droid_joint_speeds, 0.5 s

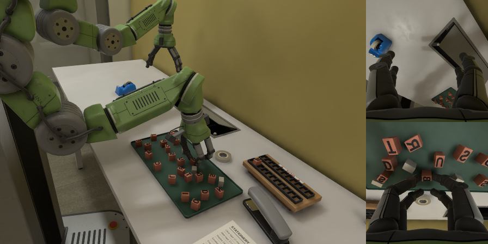R joints -13 -22 35 95 41 -116 -60, 442 -100 32, 22 10 -97, -39 92 0, 17, tips 18 -17 146, 18 17 147, -18 14 146, -18 -15 146. L joints 34 -19 78 58 111 159 -134, 409 422 162, 0 0 -100, 86 -50 0, 126, tips 18 74 147, 18 -74 147, -18 -74 147, -18 74 147. Torso joints 688. Base. Camera 233 -716 504, 21 85 -48, 98 -21 6

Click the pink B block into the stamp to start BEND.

[0.00, -0.02, 0.07, 0.02, 0.06, -0.10, 0.06, 0.99, 0.000, 0.010, -0.002, 0.000, -0.010, -0.004, 0.000, -0.011, -0.004, 0.000, 0.011, -0.003, 0.00, 0.00, 0.00, 0.00, 0.00, 0.00, 0.00, 0.00, 0.000, 0.000, 0.000, 0.000, 0.000, 0.000, 0.000, 0.000, 0.000, 0.000, 0.000, 0.000, 0.000, 0.000, 0.000, 0.000]
